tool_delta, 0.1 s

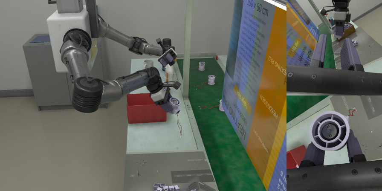R 93 662 1147, 51 86 4, -24 18 -95, 41. L 100 560 1436, -16 -12 -98, -76 65 5, 29. Base. Camera 1712, -2 47 88, 100 4 0

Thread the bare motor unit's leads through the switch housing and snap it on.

R497529537487514510490 L503501488500500500500 B500500500
